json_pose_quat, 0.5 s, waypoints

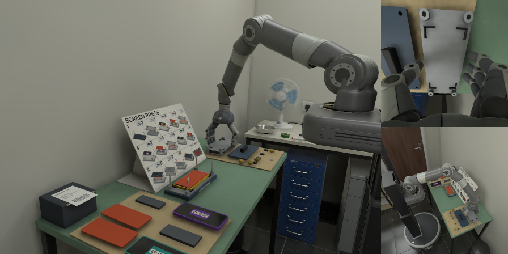R 600 -351 51, 2 0 -100, 100 -2 2, 103, tips 0 -64 176, 30 62 178, 0 62 178, -30 62 178. Base. Camera 89 968 481, 46 -85 -24, -88 -48 2
{"arm": {"position": [0.600, -0.351, 0.051], "rotation": [0.007, 0.713, 0.701, 0.008], "gripper": 0.103, "thumb": [0.000, -0.064, 0.176], "index": [0.030, 0.062, 0.178], "middle": [0.000, 0.062, 0.178], "ring": [-0.030, 0.062, 0.178]}, "base": [0.000, 0.000, 0.000]}

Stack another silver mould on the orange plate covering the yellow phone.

{"arm": {"position": [0.600, -0.351, 0.040], "rotation": [0.008, 0.713, 0.701, 0.008]}}
